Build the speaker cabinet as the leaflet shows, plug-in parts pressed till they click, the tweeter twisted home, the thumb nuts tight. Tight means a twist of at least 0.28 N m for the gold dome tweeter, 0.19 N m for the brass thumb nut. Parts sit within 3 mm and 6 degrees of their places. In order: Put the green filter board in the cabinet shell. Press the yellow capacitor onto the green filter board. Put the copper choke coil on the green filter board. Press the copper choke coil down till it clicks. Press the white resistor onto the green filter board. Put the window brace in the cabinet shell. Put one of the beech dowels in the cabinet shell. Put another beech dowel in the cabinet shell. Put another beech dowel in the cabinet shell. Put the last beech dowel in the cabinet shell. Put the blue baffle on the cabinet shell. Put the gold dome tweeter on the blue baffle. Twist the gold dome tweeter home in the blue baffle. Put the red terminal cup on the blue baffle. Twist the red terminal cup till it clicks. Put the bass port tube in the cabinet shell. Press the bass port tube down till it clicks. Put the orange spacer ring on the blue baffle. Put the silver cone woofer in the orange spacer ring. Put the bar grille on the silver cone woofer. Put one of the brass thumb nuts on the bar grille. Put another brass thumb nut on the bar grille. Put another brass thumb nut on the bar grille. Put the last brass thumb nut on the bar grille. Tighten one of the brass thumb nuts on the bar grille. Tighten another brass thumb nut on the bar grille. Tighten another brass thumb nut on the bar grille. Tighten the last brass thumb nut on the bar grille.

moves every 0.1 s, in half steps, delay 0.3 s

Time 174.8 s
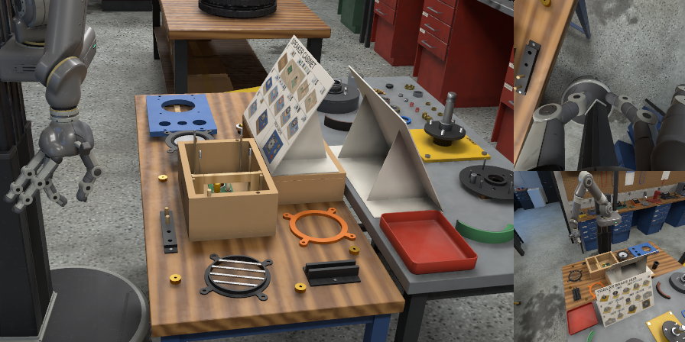C528 R408680554501600490421495440022t500476676i530625657m500521678r470624657e411523606

B500500569
B500500572
R501500502 B500500573
B500500571
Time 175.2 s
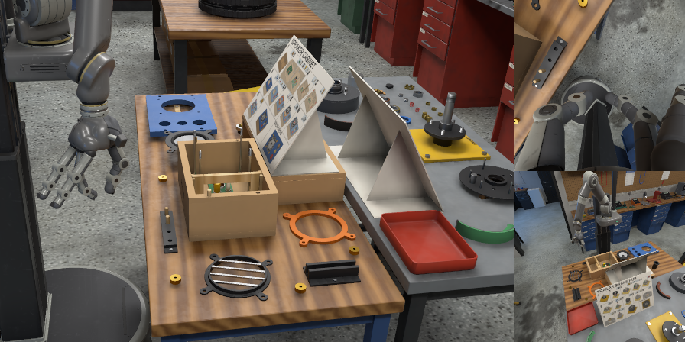C528 R423680564503600491431495427022t500476676i530625657m500521678r470624657e418523616

B500500568
B500500561
B500500552
R499500498 B500500541
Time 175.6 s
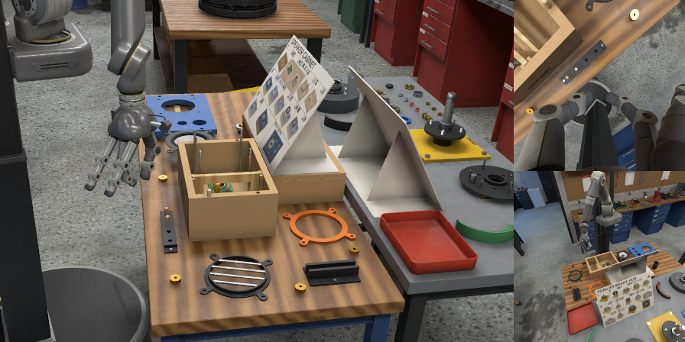C528 R441680582504600491449495414022t500476676i530625657m500521678r470624657e425523631

B500500529
B500500516
R499498498
hold
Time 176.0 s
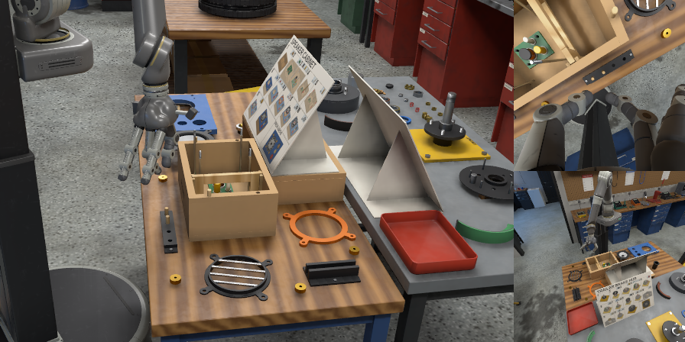C528 R452680597506600492464495407022t500476676i530625657m500521678r470624657e427523643

R499500498
hold
hold
hold
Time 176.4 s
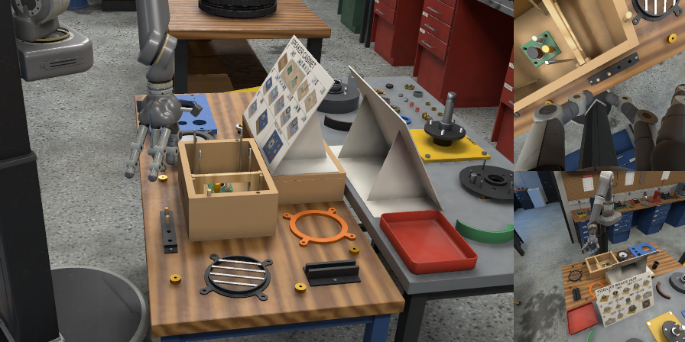C528 R453680600506600492467495406022t500476676i530625657m500521678r470624657e427523645

R500514500
R500532500
R499560498
R498580499
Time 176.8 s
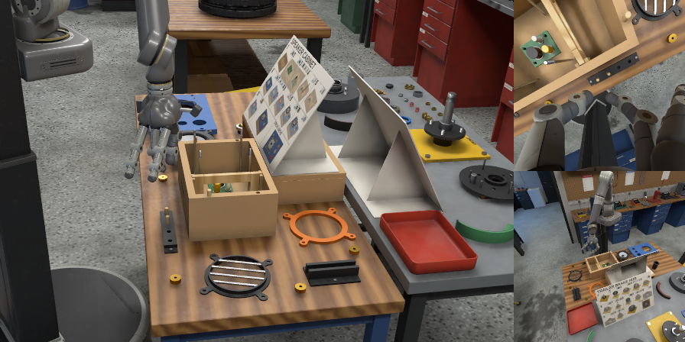C528 R453680599506600492467495406022t500476676i530625657m500521678r470624657e427523645

R498582499499502498500
R500570500
R500546500
R501524502
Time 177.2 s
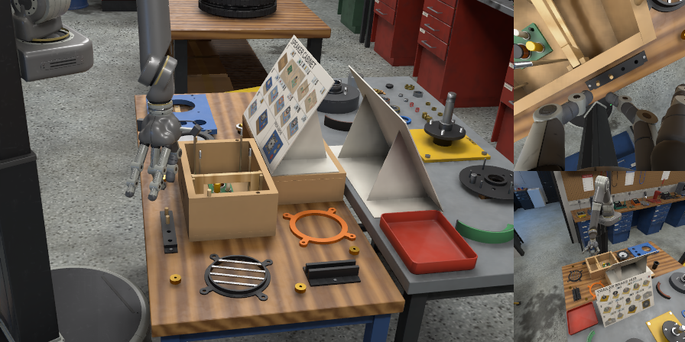C528 R453692599506600492467495406022t500476676i530625657m500521678r470624657e432531635

R500510500
R500506500
hold
hold
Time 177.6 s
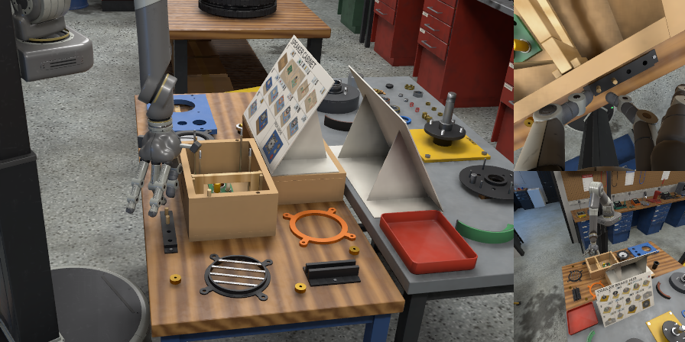C528 R453704599506599492466495406022t500476676i530625657m500521678r470624657e434539623

hold
R498500501
hold
hold
hold
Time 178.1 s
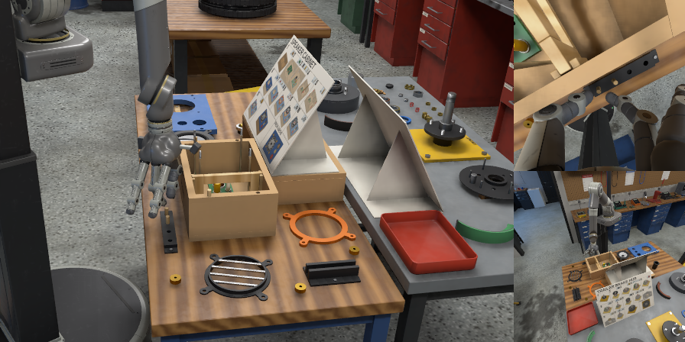C528 R453704599507599492466495406022t500476676i530625657m500521678r470624657e433539622

R500510500
R499522498
R499532498
R499534498
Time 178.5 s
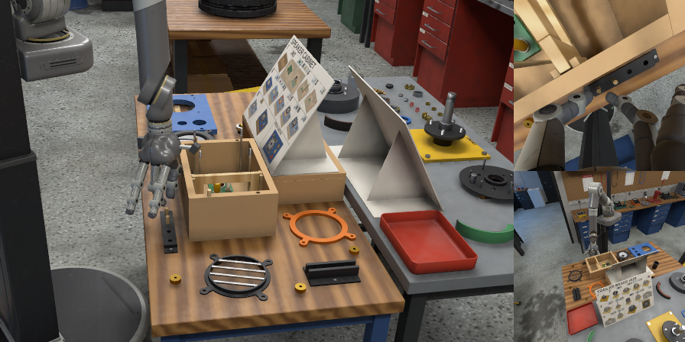C528 R453705599507599492466495406022t500476676i530625657m500521678r470624657e433539621

R500524500
R500514500
R500506500
hold
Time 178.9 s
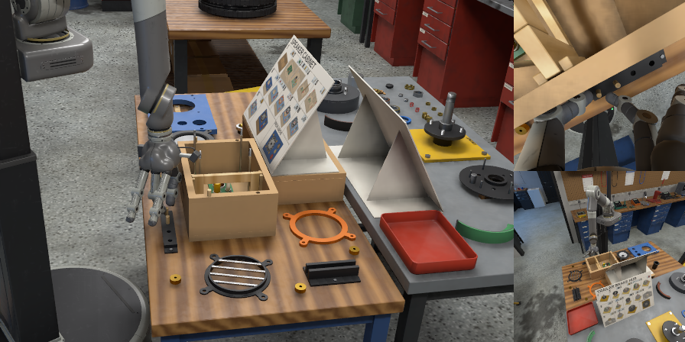C528 R453711599506599492466495406022t500476676i530625657m500521678r470624657e434545615

R498502501
hold
R500500500
hold
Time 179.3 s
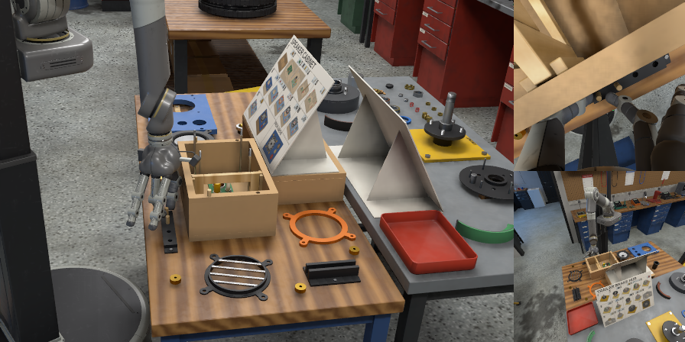C528 R453713599507599492466495406022t500476676i530625657m500521678r470624657e433546613

hold
hold
Rt500505500m500495500
hold
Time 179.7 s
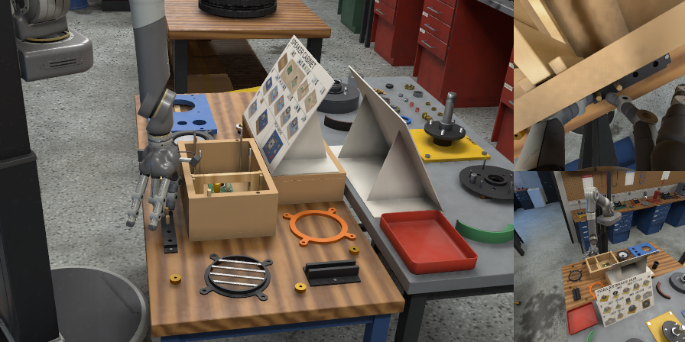C528 R453713599507599492466495406022t500476676i530625657m500521678r470624657e433547613

Rt500505500m500495500
Rt500505500m500495500
Rt500505500m500495500
Rt500505500m500495500
Rt500501500m500499500
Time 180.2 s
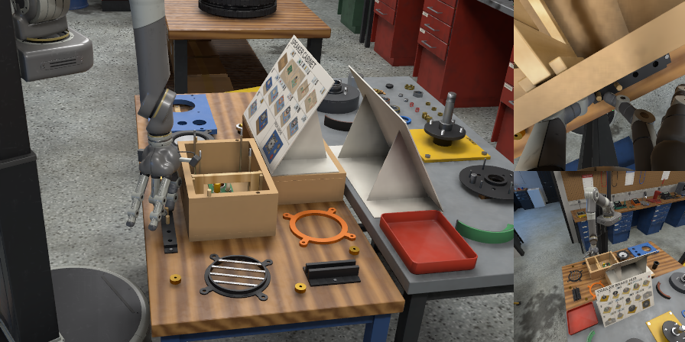C528 R453713599507599492466495406013t500480676i530625657m500517678r470624657e433547613

Rt500504498i500499501m500493497r500498501
Rt500508496i500495504m500486493r500493506
Rt500511495i500492507m500482492r500493506
R500494500i500492506r500492506
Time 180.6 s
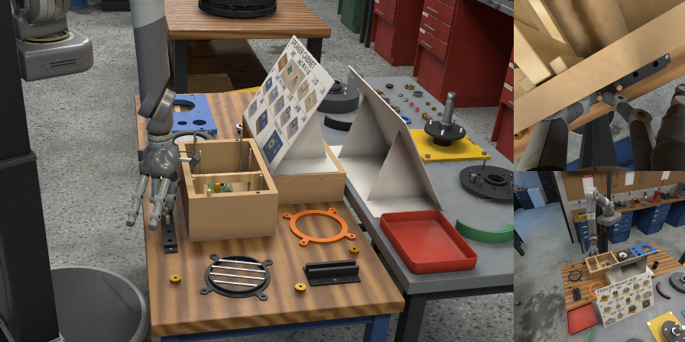C528 R453713599507599492466495406007t500484676i530625657m500514679r470624657e433547613

R500482500i500492506r500492506
R500476500i500492506r500492506
R501478502i500492505r500492505
R498486501i500492505r500492505
